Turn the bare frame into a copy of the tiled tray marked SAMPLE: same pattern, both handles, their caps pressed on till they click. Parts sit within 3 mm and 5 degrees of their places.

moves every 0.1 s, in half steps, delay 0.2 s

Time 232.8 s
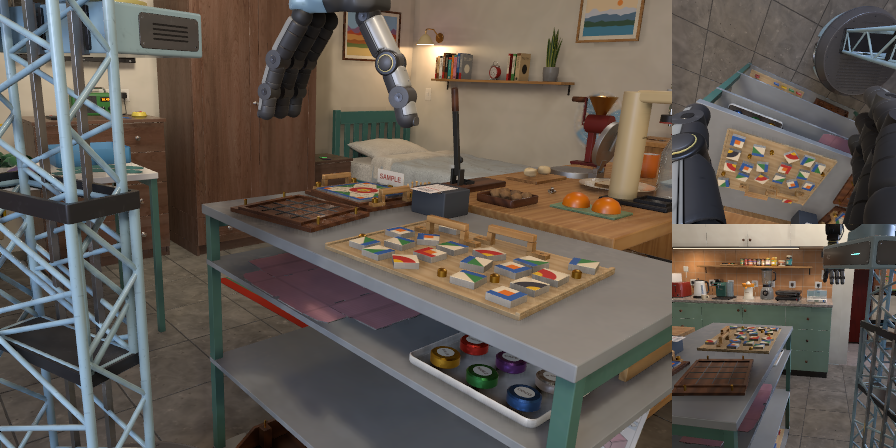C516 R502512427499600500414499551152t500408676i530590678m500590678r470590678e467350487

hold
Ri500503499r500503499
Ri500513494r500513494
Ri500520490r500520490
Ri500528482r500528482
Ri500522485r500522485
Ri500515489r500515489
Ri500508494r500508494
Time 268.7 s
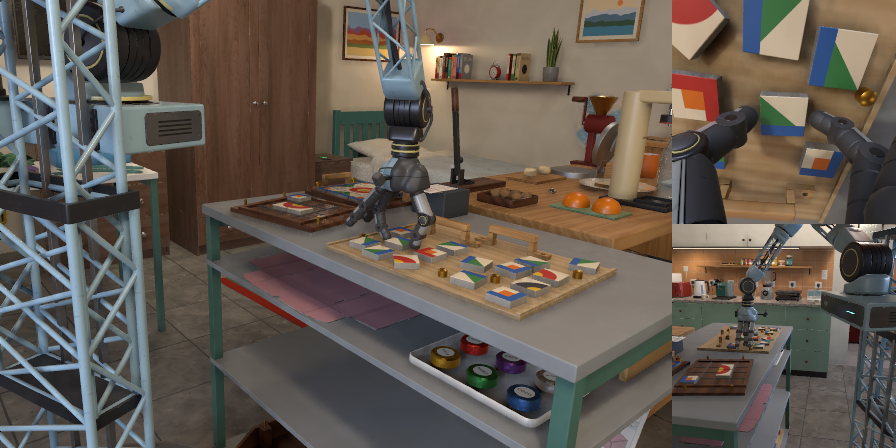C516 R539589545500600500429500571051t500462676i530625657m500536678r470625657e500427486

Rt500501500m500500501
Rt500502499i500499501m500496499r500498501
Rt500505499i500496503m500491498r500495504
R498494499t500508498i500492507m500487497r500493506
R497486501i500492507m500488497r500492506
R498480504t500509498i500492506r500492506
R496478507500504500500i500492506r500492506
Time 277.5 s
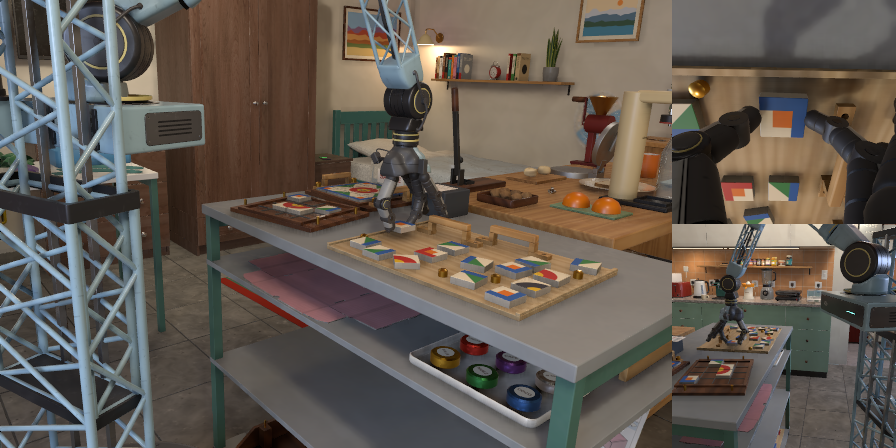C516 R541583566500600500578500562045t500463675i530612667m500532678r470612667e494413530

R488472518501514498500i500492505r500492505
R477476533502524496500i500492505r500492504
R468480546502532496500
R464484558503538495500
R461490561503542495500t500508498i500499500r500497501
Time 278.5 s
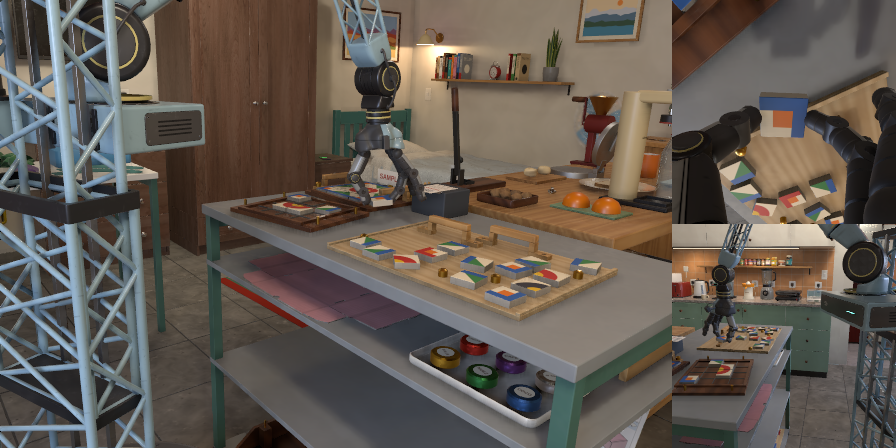C516 R528574589508600501599492512045t500464676i530598675m500532678r470596676e476402557

R460506562499542493500e458506573
R459510564498544495500e458510573
R459512564498544495500e458514573
R461514561497544494500e454518577
R461512561497542494500
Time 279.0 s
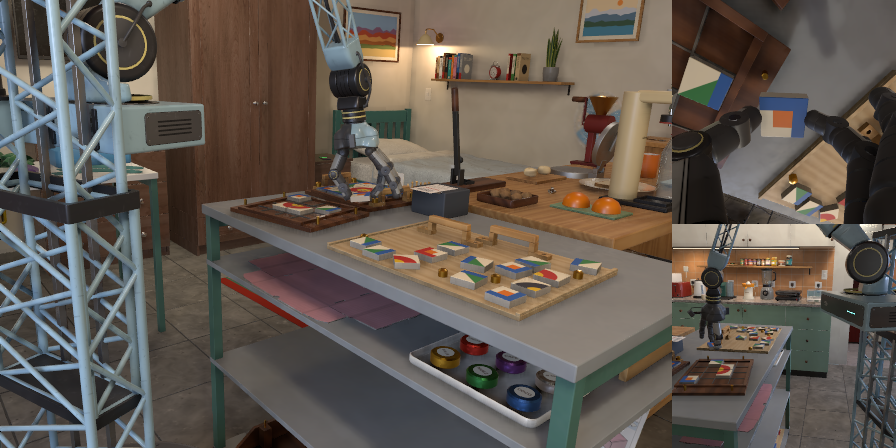C516 R517576605513599496595486472045t500464676i530595676m500532678r470594676e466404576

R463512560498538495500
R468514551498536495500
R477512538497526496500
R484510525497516496500
R492506511498508499500
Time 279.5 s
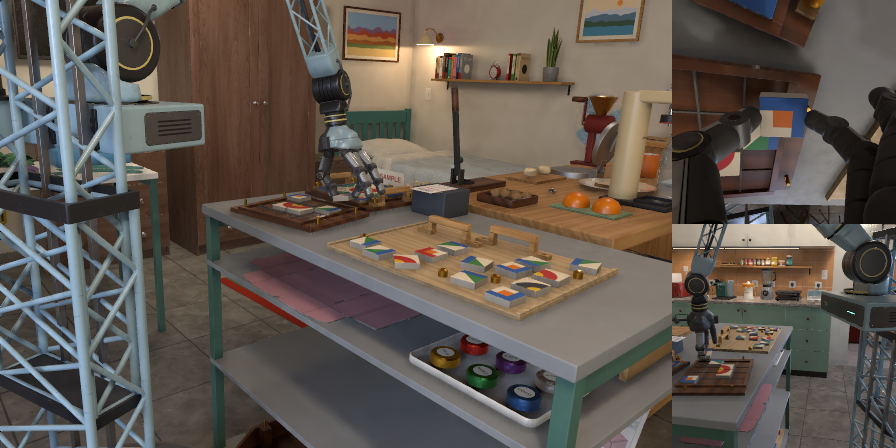C516 R508579620516598488577480440045t500464676i530595676m500532678r470594676e453410594

R498500504500502500500
R501498498
hold
R500502500
R501506498502500501500
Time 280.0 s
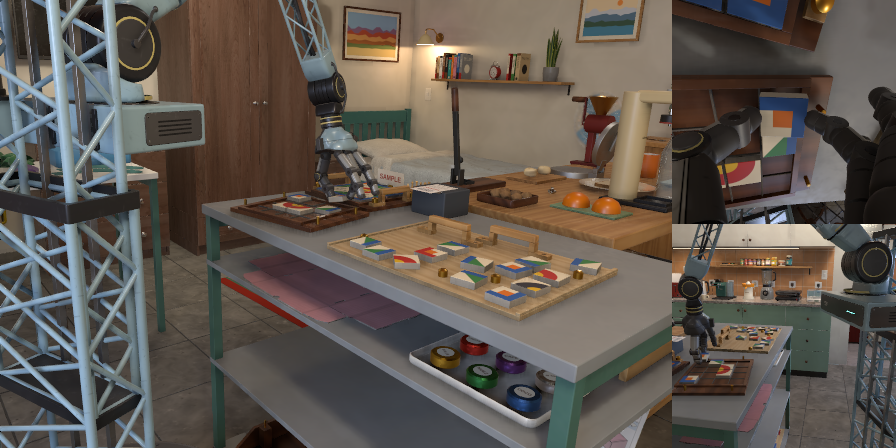C516 R506580623516598486574479436045t500464676i530595676m500532678r470594676e452411596

R500512496503502499500
R500514496
R498514499500500500500
R500510500
R501508498t500506499m500491498
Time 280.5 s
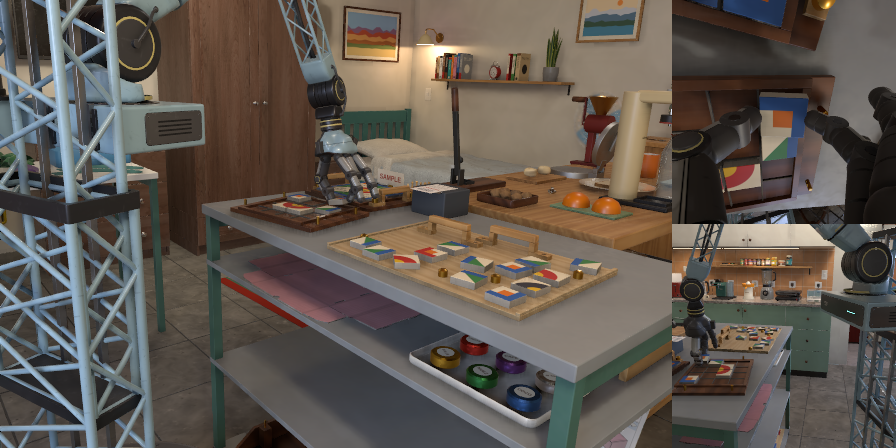C516 R506583622516598487573479435045t500464676i530595676m500532678r470594676e453413597

Rt500502500m500497500
R500502500t500499500m500501500
hold
Rt500499500
Rt500499500m500501500
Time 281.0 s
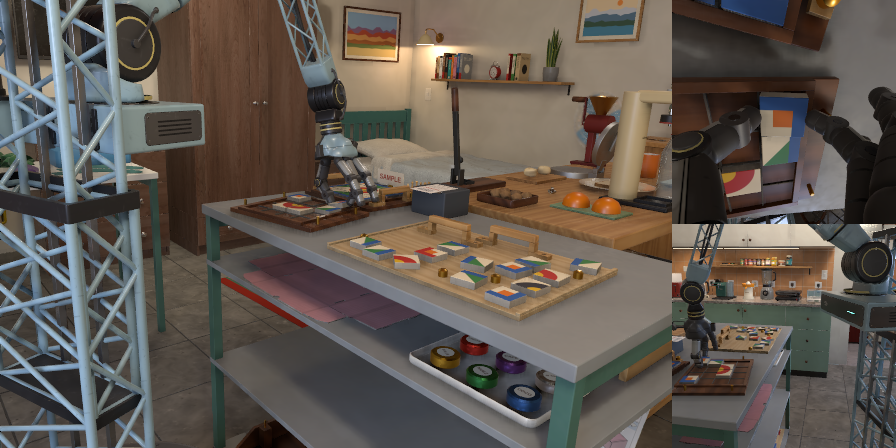C516 R506585622516598487573480435048t500463676i530595676m500534678r470594676e453414598

Rt500497500i500510495m500504500r500510495
Rt500496500i500519489m500505500r500517491
Rt500497500i500520488r500517491
R500498500i500519487r500516489
R502488496i500513491m500501500r500514490
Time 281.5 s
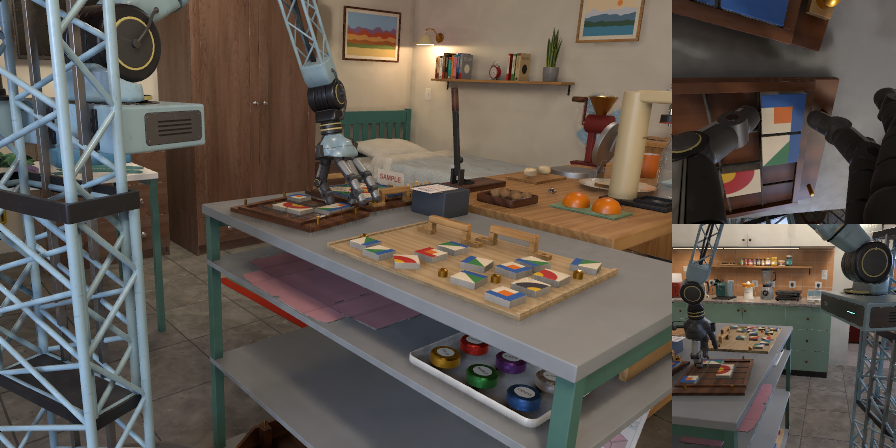C516 R506585622516598487573480435054t500460676i530607670m500537678r470606671e453414598

R506476489500496500500m500501500r500511491
R518468471502488501500i500504497r500507494
R529468450501478503500i500502498r500503497
R541472431503470504500r500503497
R549476417503466504500r500503497
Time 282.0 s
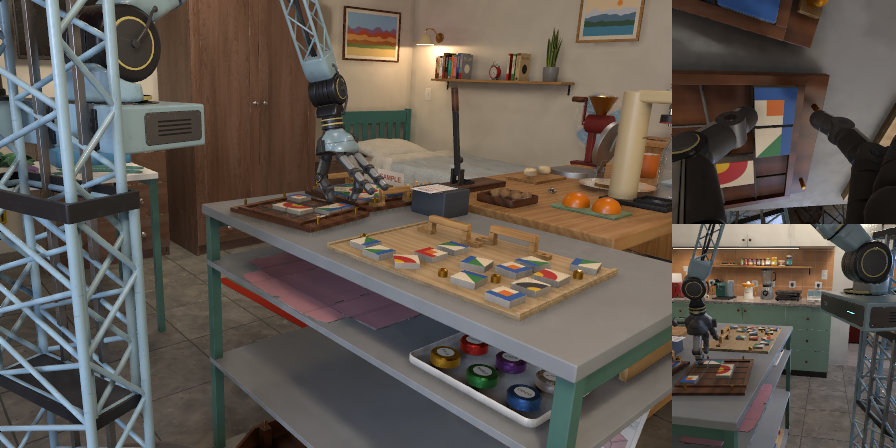C516 R509579618516598489577480440056t500459676i530624658m500539678r470620661e455408590

R554478413503464504500i500503497r500503497e544474423
R557482410502462505500r500503497e539480428
R555488411500462504500r500503497e544486423
R556490410500460504500r500503497e546490418
R557490408500460504500r500503497e545492417
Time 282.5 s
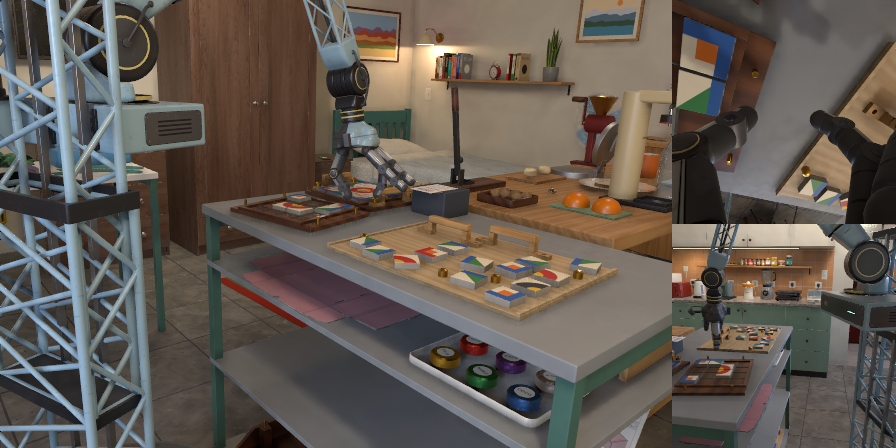C516 R522574596515599496594485469056t500459676i530622659m500539678r470618663e467402569

R556492410500462504500e544496419
R556496410500462504500e542500423
R556498410500462504500e541506424
R557500408500460504500r500506495e536510429
R557500408499460506500e535514435
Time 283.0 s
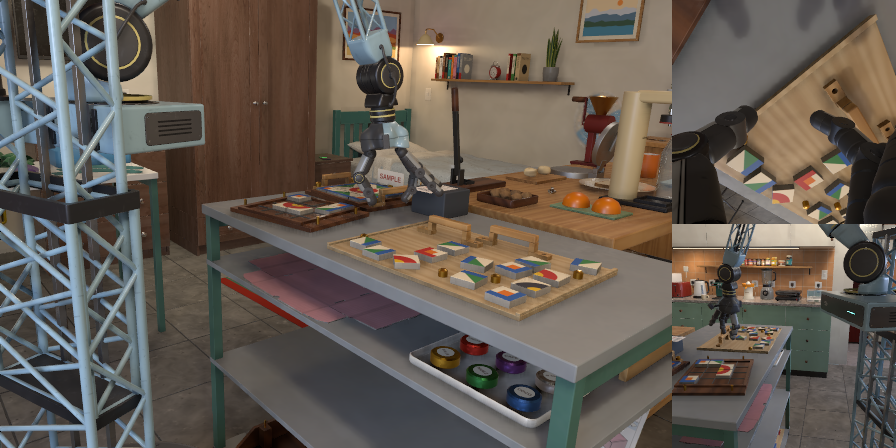C516 R537572571511599501599489505056t500459676i530622659m500539678r470615665e479401548

R558502409497460505500e536516433
R559504407498458504500r500505496e537520422
R558510404498458504500r500505496e538526416
R557510406498460504500r500505496
R557514406496460503500r500504496
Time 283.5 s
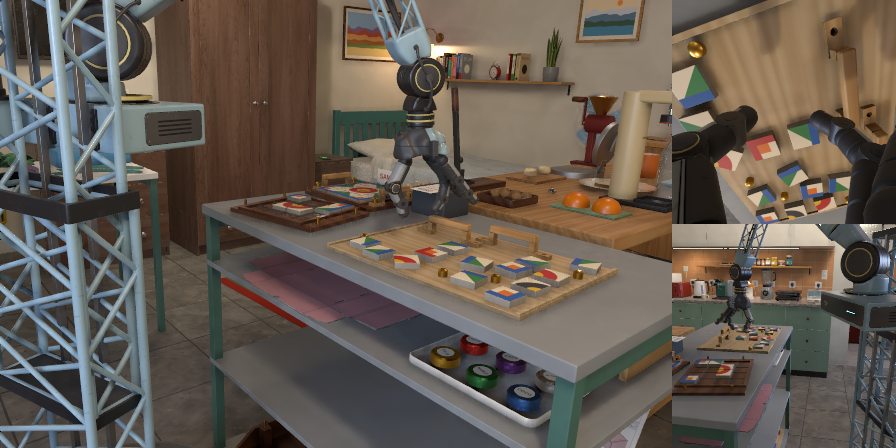C516 R553573546505600503590494542056t500459676i530622659m500539678r470619662e489406527

R557518406496460503500r500503497
R555524411496462503500
R551526418496464503500
R542526434497472501500
R527524453497480501500
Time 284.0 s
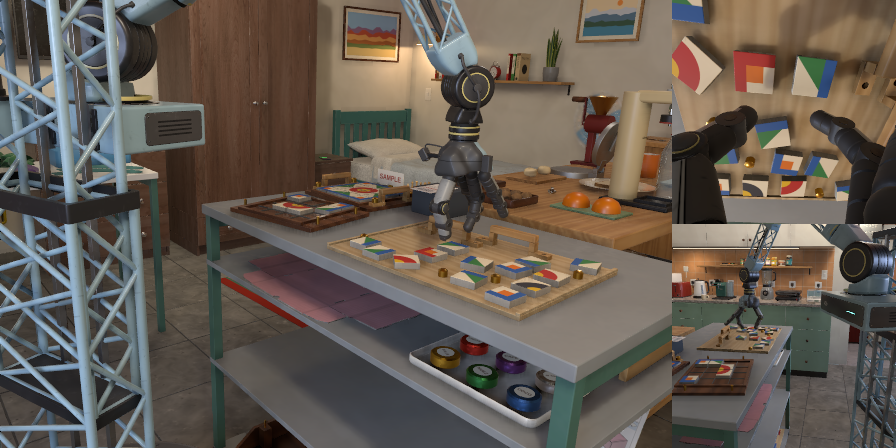C516 R568578521501600502568498573056t500459676i530622659m500539678r470624657e498417507

R515518476498488499500
R507508492
hold
R498498499
hold
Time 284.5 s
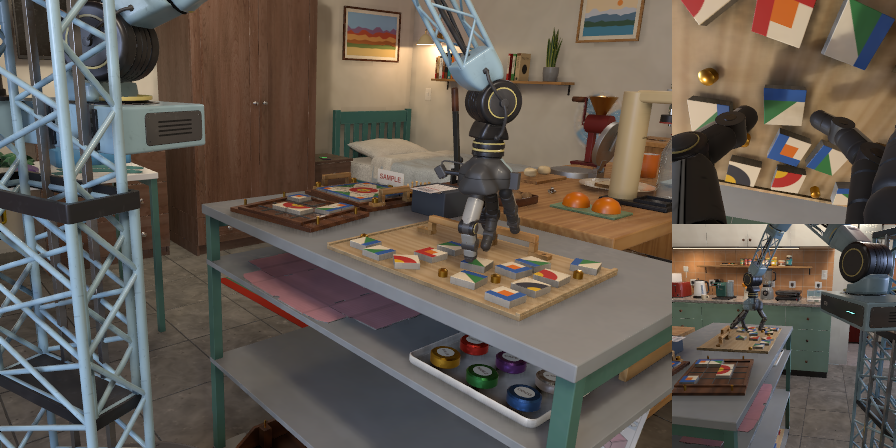C516 R573583512500600501558500582056t500459676i530622659m500539678r470624657e501422502

hold
R501510503500502500500
R502522505
R503530504
R502528501t500502500i500502498m500499500
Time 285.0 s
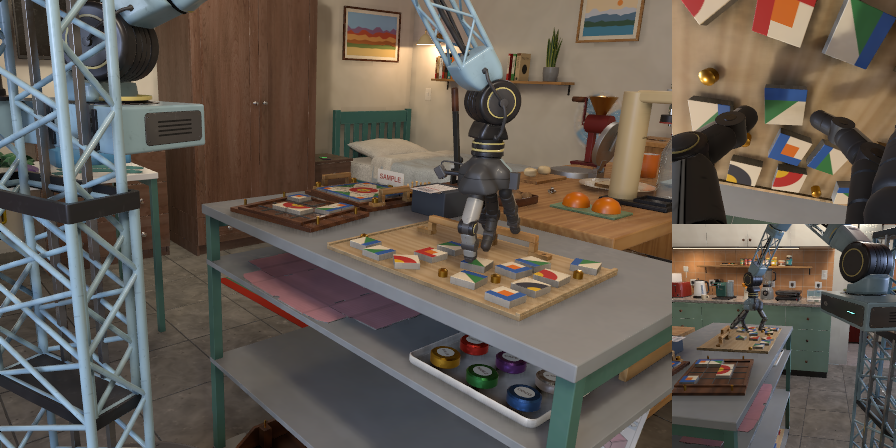C516 R573584512500600500559500581056t500459676i530622659m500539678r470624657e502424503

R498520499t500505500m500495500
hold
R500504500t500505500m500495500
R502504501500500500500t500505500m500495500
Rt500505500m500495500
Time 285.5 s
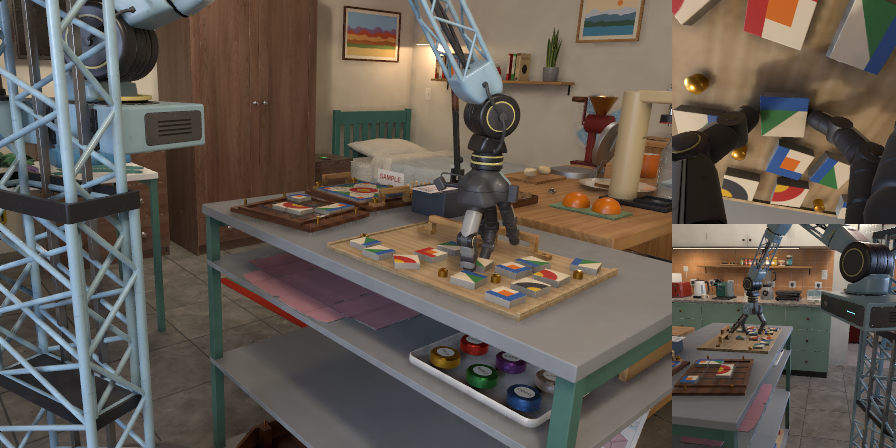C516 R573589512500600500559500581050t500462676i530621660m500535678r470624657e504427503

Rt500501500m500499500
R500502500t500504499i500502498m500495499r500498502
R500494500t500507498i500498501m500491498r500493506
R500484500t500509498i500494505m500489497
R498470499t500508498i500493506m500489497r500492506
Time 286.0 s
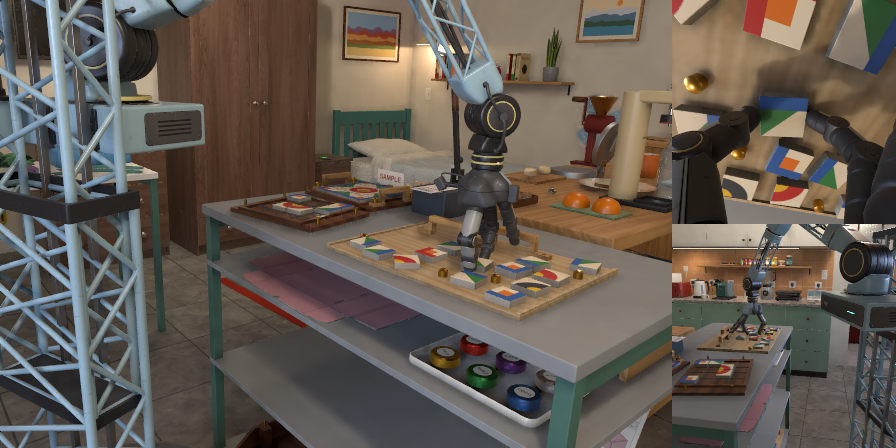C516 R574588512499600500559501581046t500463676i530620661m500533678r470623659e504427504

R496464503t500508498i500494504m500488497r500492506
R491462513500506500500i500495504r500492506
R484460525501512498500i500495503r500492505
R468460546503518499500i500494504r500492505
R456462565503524499500r500492505
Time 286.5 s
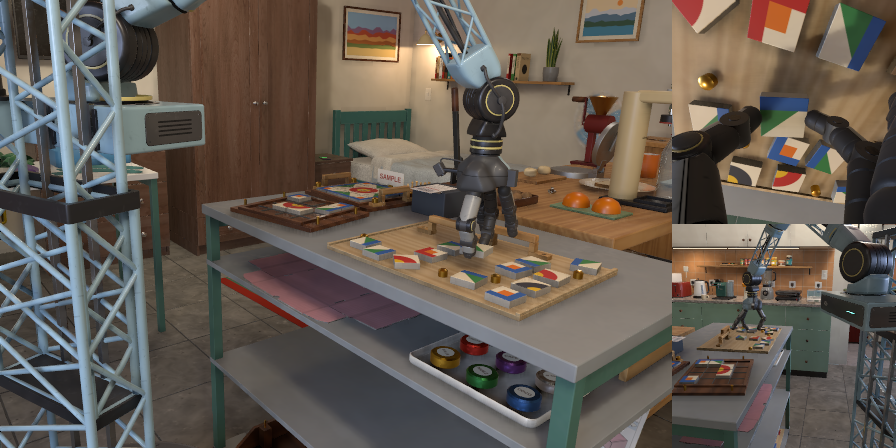C516 R572579515500600500562500578045t500464676i530610669m500532678r470611668e499419506

R448470579504530497500i500495503r500492505
R442476587504534497500i500497501r500492505
R441482589503536499500
R441488589501536498500i500498501r500497501
R440492590502534496500i500495502
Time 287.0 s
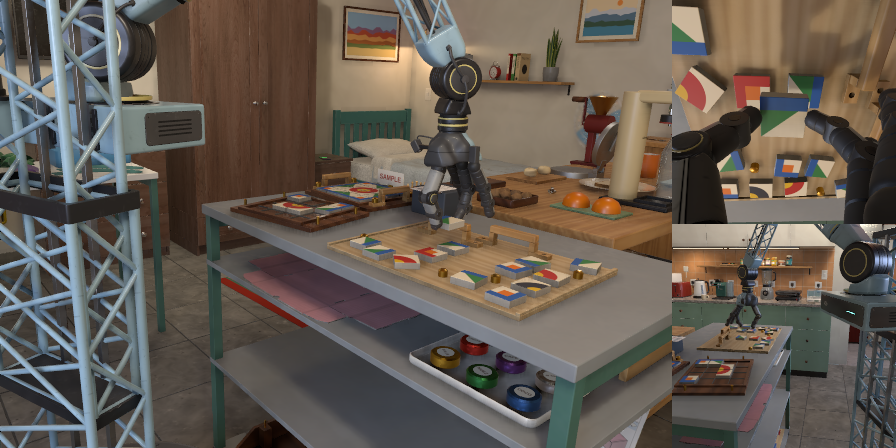C516 R558572536503600502582496557045t500464676i530603673m500532678r470599675e490407521

R438496589502534496500
R441498589502534496500i500496502r500497501
R443502590502534496500i500496502
R441504589502536496500e466488568
R439504588502536496500e468492560
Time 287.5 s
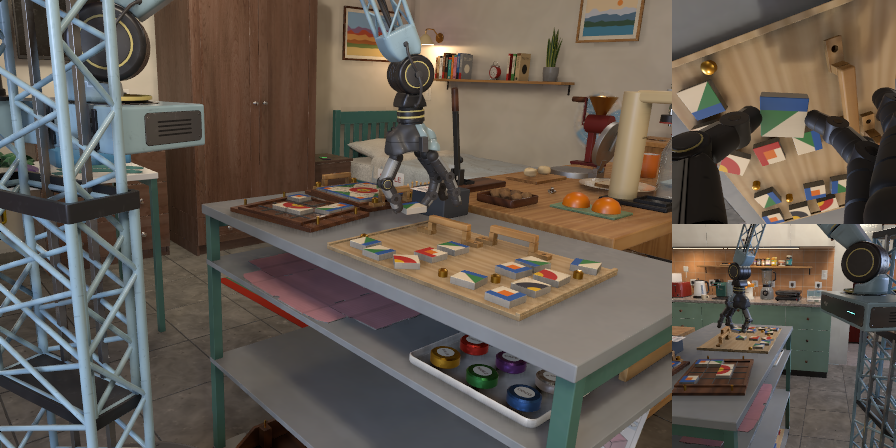C516 R542571560508600502596492527045t500464676i530597675m500532678r470596676e480401543

R441506589502534496500e468496564
R442508591500534496500e464500571
R440510590500536496500e462502575
R438510589499536497500e458506577
R440510590499536497500e456508578
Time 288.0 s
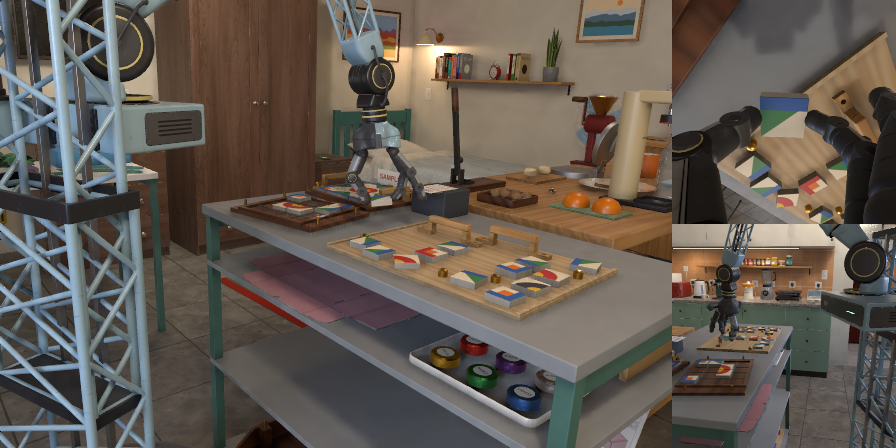C516 R526573585513599499599487494045t500464676i530595676m500532678r470595676e471400562

R443512590500536496500e453512575
R445512586500534496500e456514569
R446510582499532497500e455516567
R446512582499532497500e448518572
R444514583497534496500e441524575
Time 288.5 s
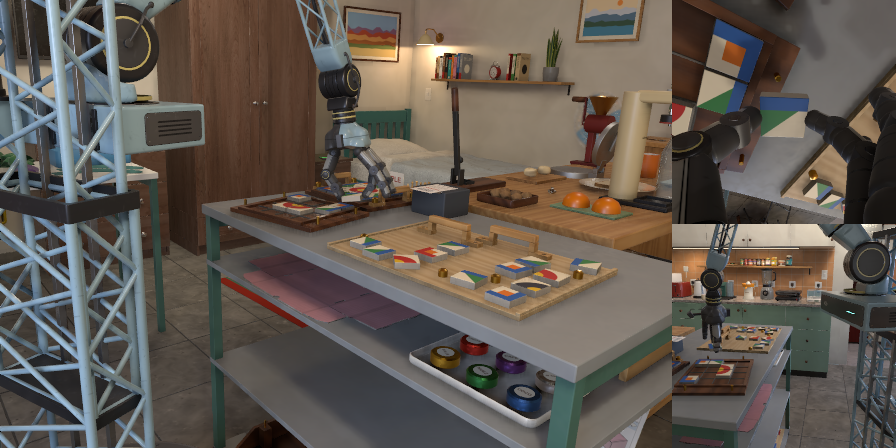C516 R511576608515599494591484462045t500464676i530595676m500532678r470595676e458403582

R445512582497532496500e440526572
R450512575497530496500e444526565
R461512561499524497500
R474512540499516497500
R487506520
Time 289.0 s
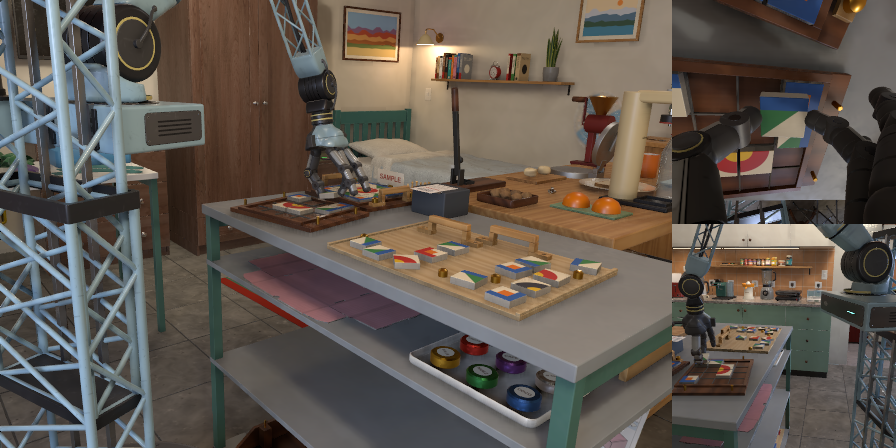C516 R498580629516598487576480438045t500464676i530595676m500532678r470595676e444410600

R494502506500502500500
R500500500
hold
hold
R500504500
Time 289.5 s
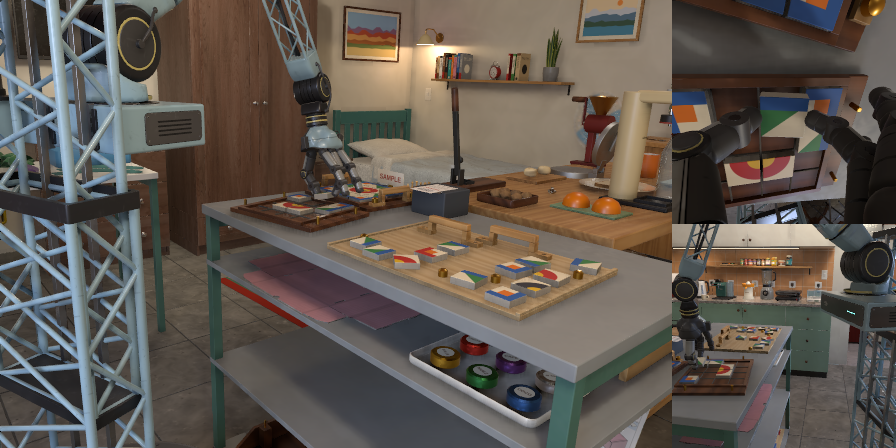C516 R496581631516598486574479436045t500464676i530595676m500532678r470595676e442412603

R499510497
R498514499502502501500
R500514500
R500510500
R500508500t500507499m500489497
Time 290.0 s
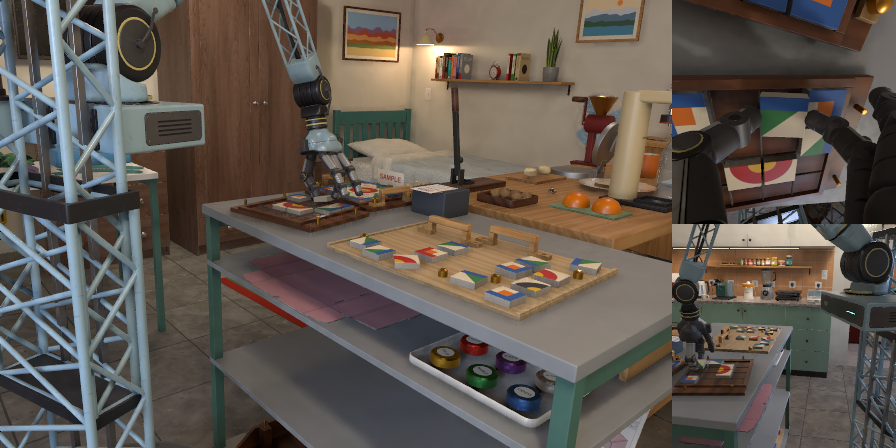C516 R496583631515598487573480435045t500464676i530595676m500532678r470595676e443413604

R500504500t500503500m500495499
R500502500t500499500m500501500
hold
R500500500m500501500
Rt500499500m500501500
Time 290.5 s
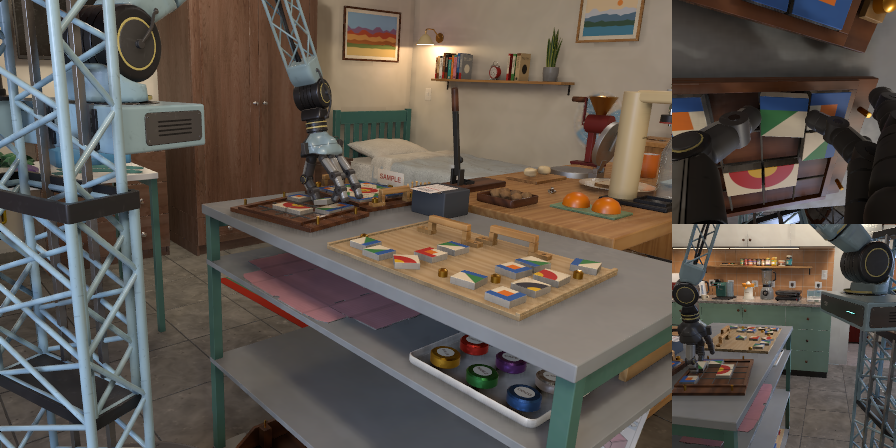C516 R496585631515598487573480435048t500463676i530595676m500534678r470595676e443414604

Rt500497500i500508496m500503500r500508496
Rt500496500i500517491m500505500r500519490
Ri500523486r500520488
Ri500519487r500516489
R500492496500498500500r500510492
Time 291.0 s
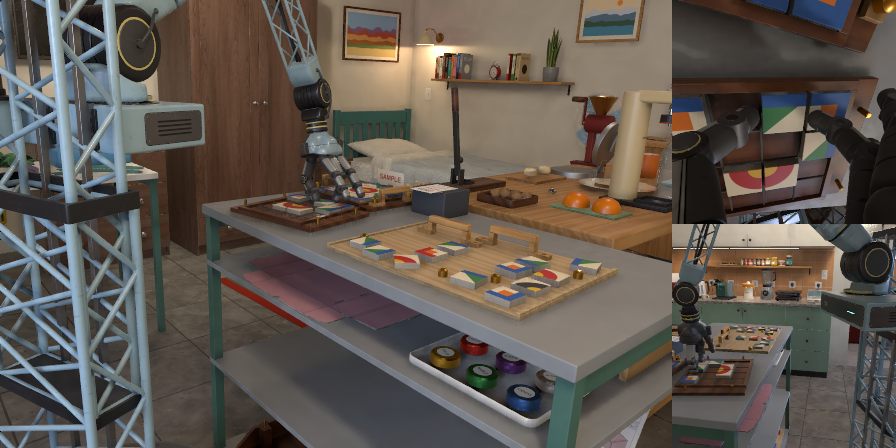C516 R496585631515598487573480435055t500460676i530610669m500538678r470611668e443414604

R502480492500496500500i500508493r500510492
R505470478500490500500
R511468458502480501500i500504497
R517472434503470504500r500502498
R523476419503464504500i500501499
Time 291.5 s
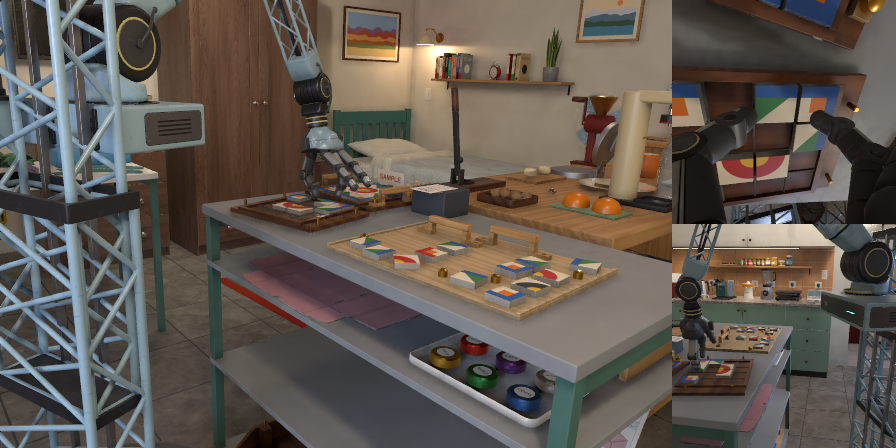C516 R497579626516598489579480442056t500459676i530624658m500539678r470623658e444409599

R524482413503460506500
R523486410502460505500
R527490408502460505500e548474424
R524494409501458507500e547480425
R524498409501458507500e548486424
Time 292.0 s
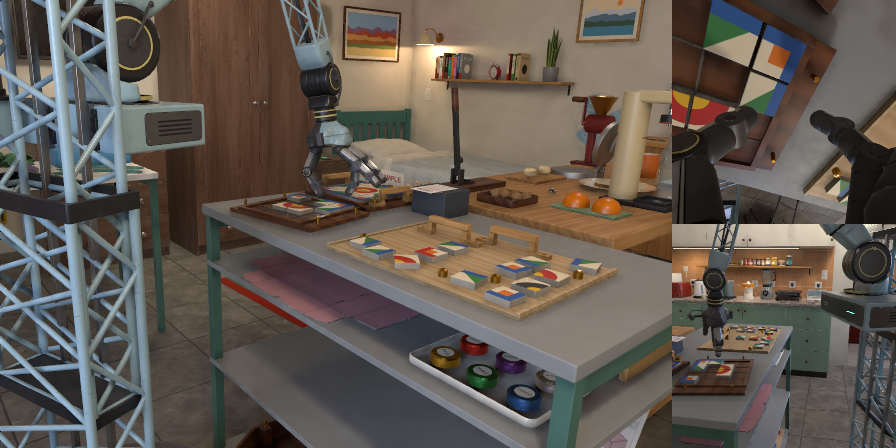C516 R503575603514599497595485474056t500459676i530624657m500539678r470624657e456399578

R526500410501458507500e548490424
R526502410499458506500e549494422
R527504408499458506500e547498421
R525508407499456506500e546502423
R527512408499456506500e544506426
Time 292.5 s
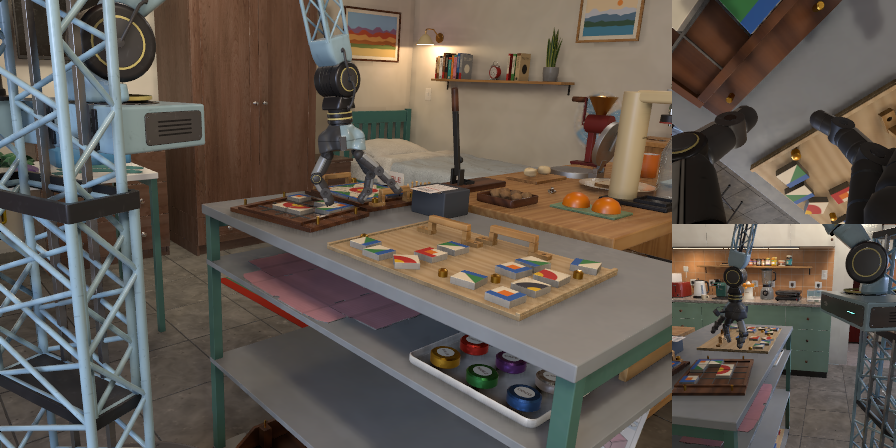C516 R510575579508600501599492514056t500459676i530624657m500539678r470624657e469397558

R527516408497456505500
R525518407497458505500
R525518411497460505500
R524520418495462504500
R519518435496468503500
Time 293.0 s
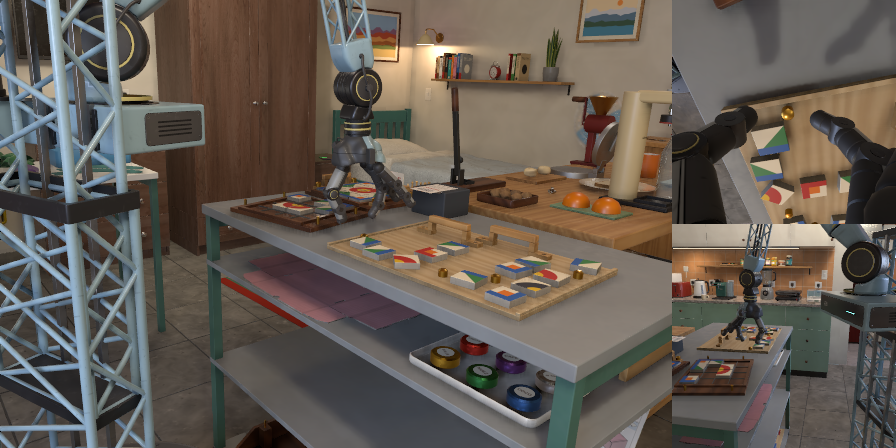C516 R517579554502600502585497552056t500459676i530624657m500539678r470624657e481400536

R510516456496478503500
R507508474497488501500
R503504490
hold
hold
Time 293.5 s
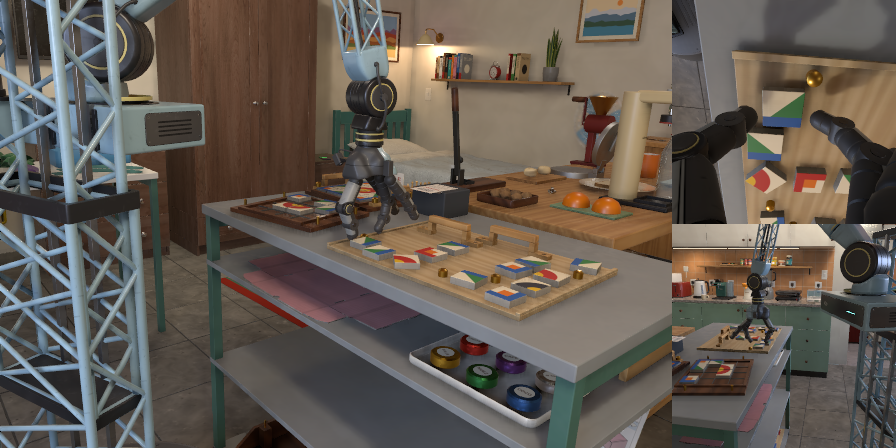C516 R519583543500600500574500567056t500459676i530624657m500539678r470624657e485403528

hold
R500508500500502500500
R501520498
R501526498500502500500
R500526500t500501500m500498500
R499518502t500505500m500495500
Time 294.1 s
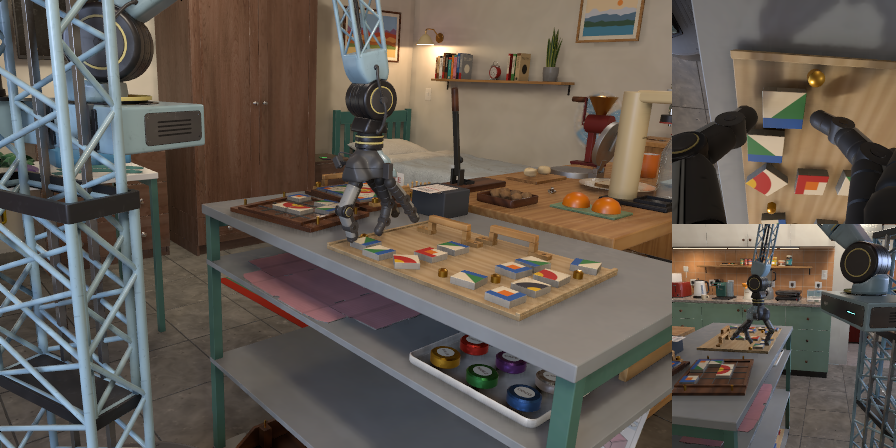C516 R520585542500600500575500566056t500459676i530624657m500539678r470624657e488406529

R500508500
R500502500m500495500
Rt500505500m500495500
R500502500m500495500
Rt500501500m500499500
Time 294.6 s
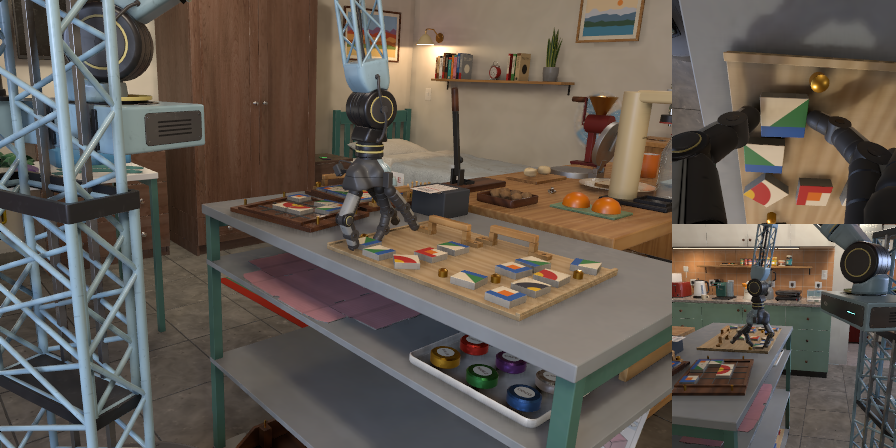C516 R520588542500600500575500566048t500463676i530624657m500534678r470624657e489407530

Rt500503499i500497502m500494498r500498502
R500496500t500506498i500493506m500490497r500493506
R499488502t500507498i500493506m500488497
R494480506t500508499i500492506r500492506
R490474515503498499500i500492506r500492506
R481472535504498497500i500492506r500492506
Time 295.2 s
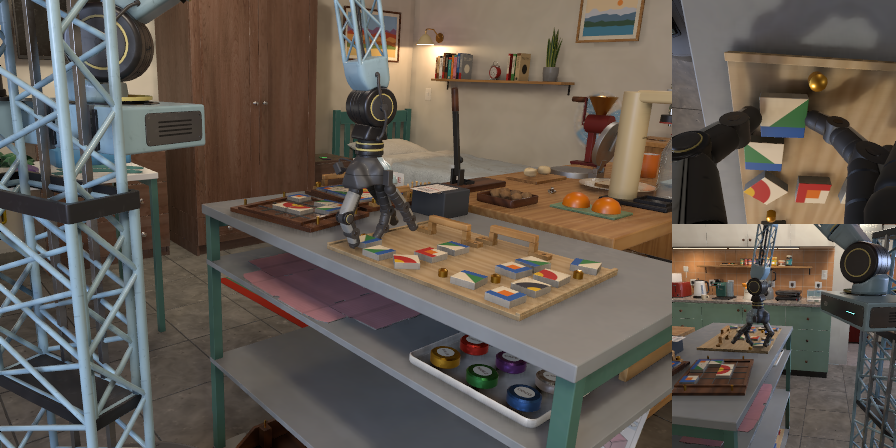C516 R519586543500600500575500566045t500464675i530617663m500532677r470618663e488406530

R471472555505496496500i500492505r500492505
R459474576505494496500i500492505r500492505
R454476584506494494500i500492505r500492505
R451482587506494494500i500492505r500492505
R451484587506494494500i500492504r500492505
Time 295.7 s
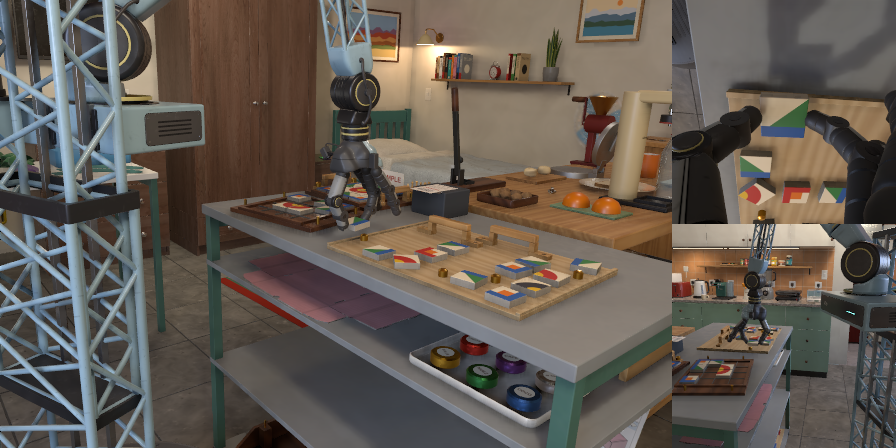C516 R511579559504600504573494569045t500464676i530605671m500533677r470606671e479399539

R450490589507494495500
R453494588508494493500i500495502r500496502
R453500588508494493500
R451506587507494495500
R455512580507494495500
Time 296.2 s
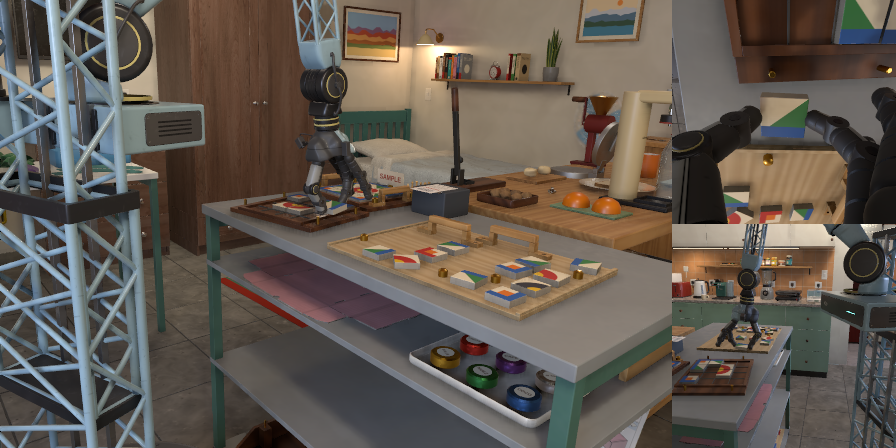C516 R498577583510599511568485572045t500464676i530596675m500533677r470597676e468396556

R460512569506496497500i500498501r500499500
R470512552504496497500
R481510535504498497500
R491506518r500498500
hold
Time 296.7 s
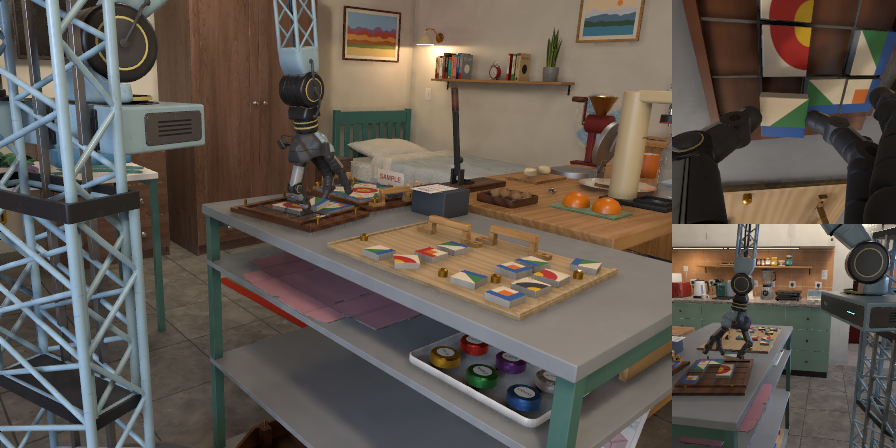C516 R489580600513598515565480573045t500464676i530595676m500533677r470596676e462399571

hold
hold
hold
R500506500
R500512500499500502500
R500514500
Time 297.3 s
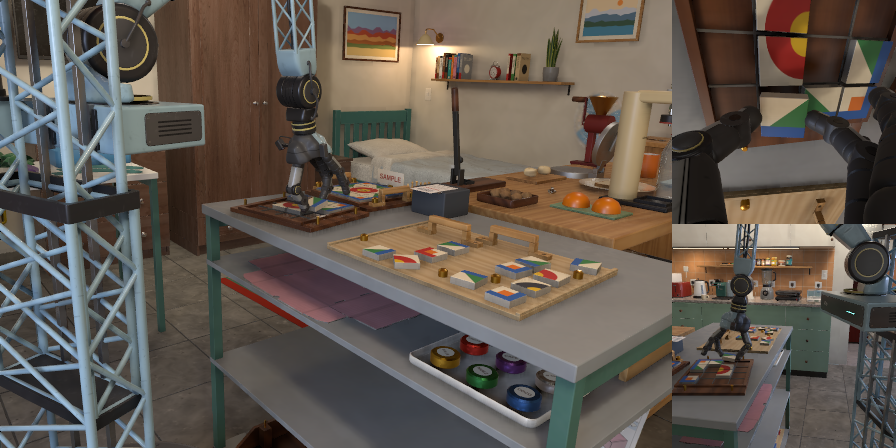C516 R489580601513598516565479573045t500464676i530595676m500533677r470594676e462399572

R500514500
R500510500
R500508500t500506499m500492499
R500504500t500502500m500497500
Rt500499500m500500499
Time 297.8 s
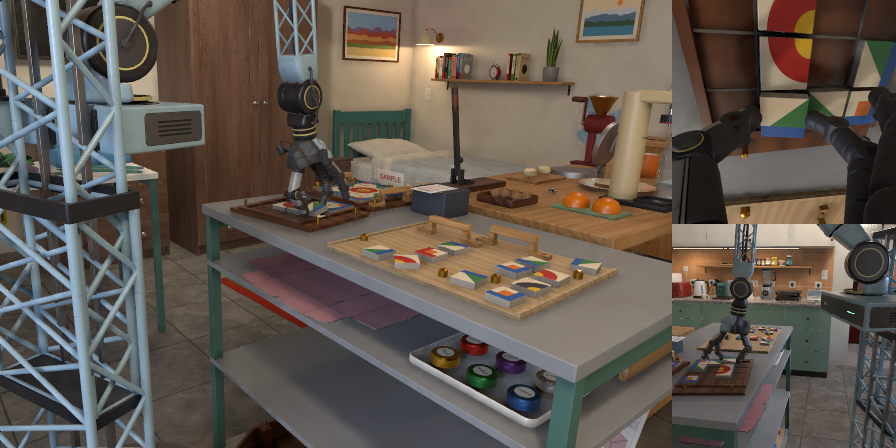C516 R489584601513598515565480573045t500464676i530594676m500533678r470594676e465402574

R500500500m500500499
Rt500499500m500501500
Rt500499500m500501500
Rt500497500i500510495m500503501r500510495
Rt500496500i500517491m500504500r500516492
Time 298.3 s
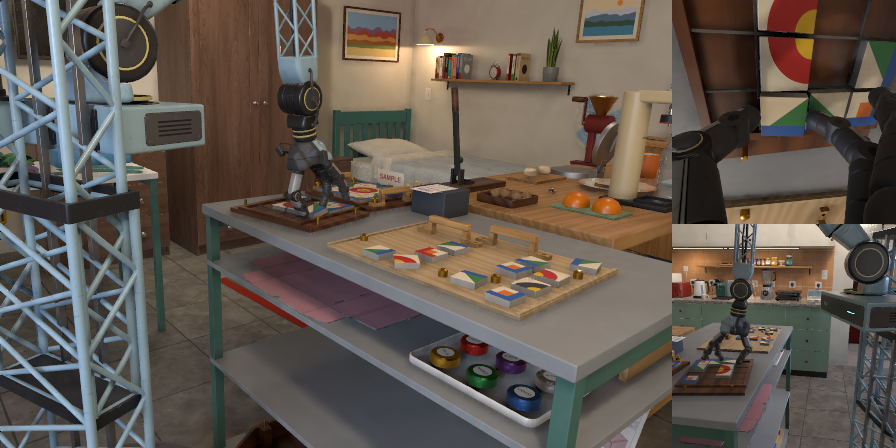C516 R489585601513598515565480573048t500463676i530594676m500534678r470594676e465402574

Ri500517491r500521488
Ri500516489r500516490
R503490495i500514489r500513491
R509476487i500511491m500501500r500509493
R523466465497500501500i500508494r500507494
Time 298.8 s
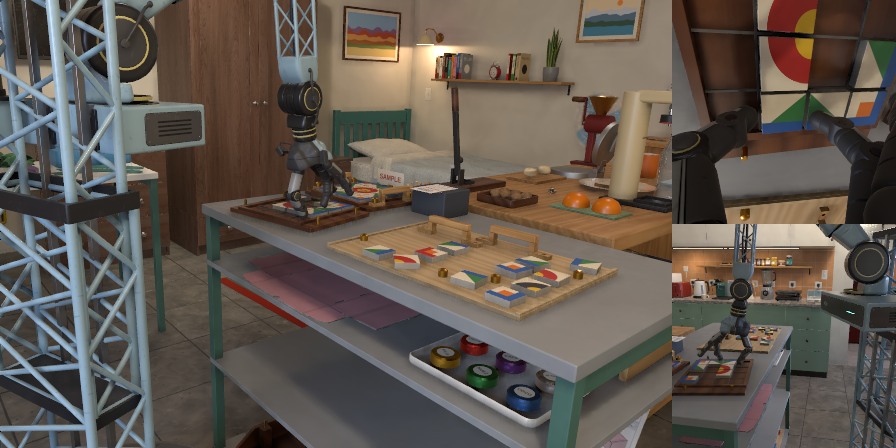C516 R489584601513598515565480573056t500459676i530614665m500538678r470615664e464402573

R537464445496500503500i500504497r500505496
R549468431496500503500
R553474422496498503500
R557478419498500504500
R561482412496500503500e531492412
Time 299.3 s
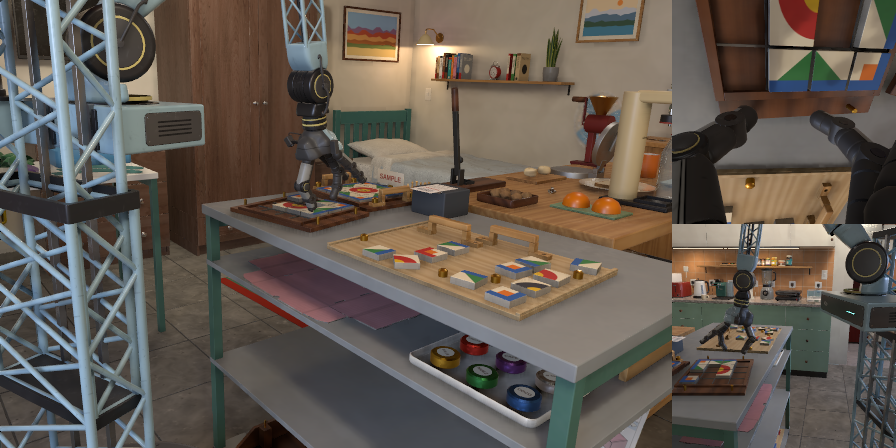C516 R498576588512598513565483574057t500459676i530624657m500539678r470625657e468395555

R564488407496500503500e528496418
R565492408495500504500e529502420
R564498407e528508422
R565500408496500503500
R564504407496500503500
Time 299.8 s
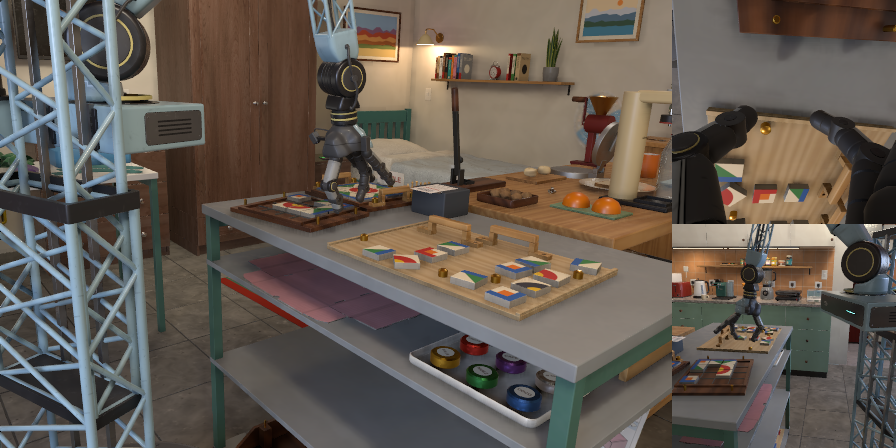C516 R514572563508599510565487575057t500459676i530624657m500539678r470625657e476395532

R564504407496500503500
R565506408496500503500
R565508410495500502500
R563512409495500502500
R563512409496500503500
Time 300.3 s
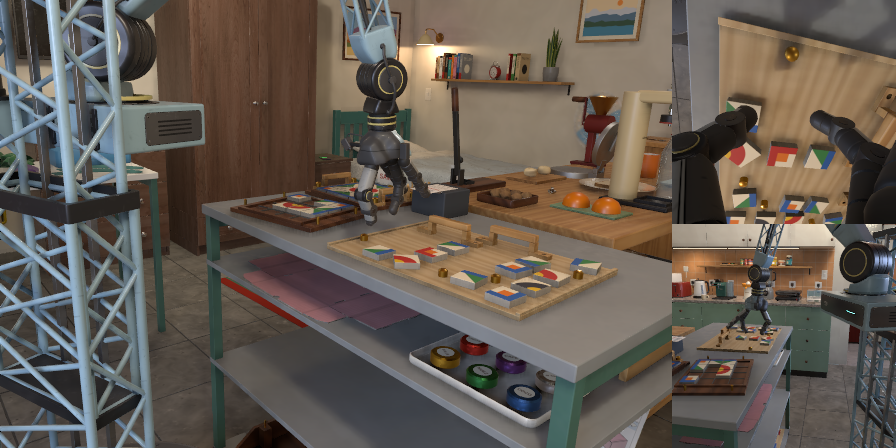C516 R531574538505600507565491575057t500459676i530624657m500539678r470625657e483400513

R564512407496500503500
R565514408495500502500
R565514410495500502500
R563516409496500503500
R561516412496500503500
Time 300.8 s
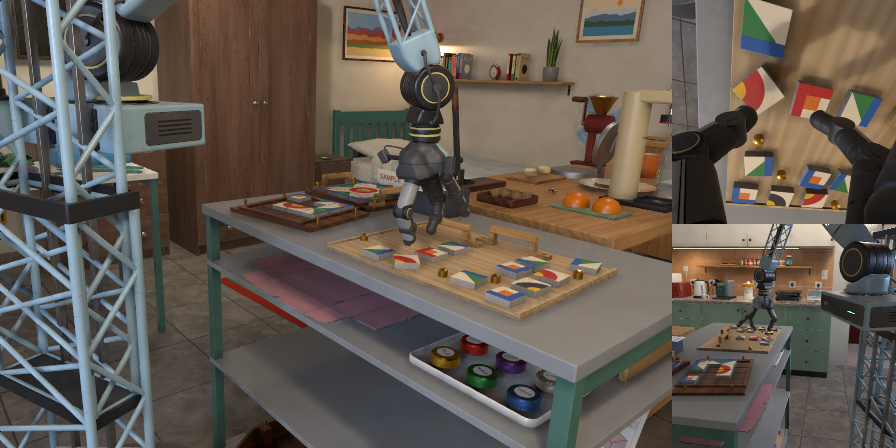C516 R549577513502600503565496576057t500459676i530624657m500539678r470625657e490409498

R555516418
R546512436496500500500
R532510454
R518506475
R505504491
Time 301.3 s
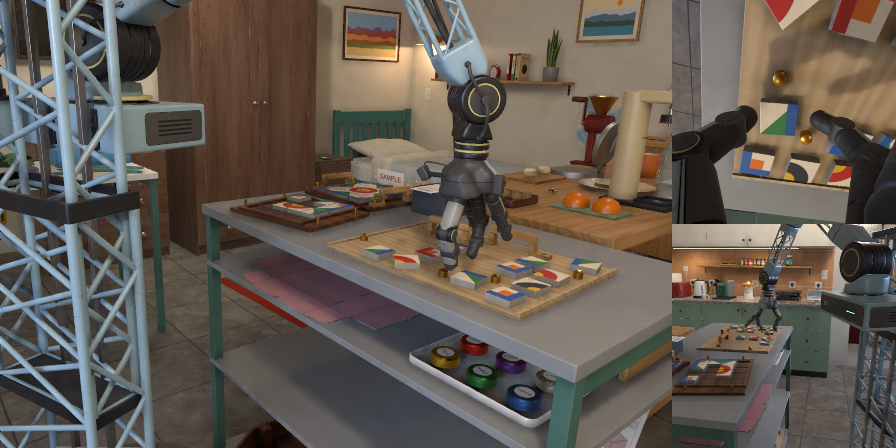C516 R563581492500600501565500576057t500459676i530624657m500539678r470625657e495418487

hold
hold
hold
R499510502500504500500
R500522504500508500500
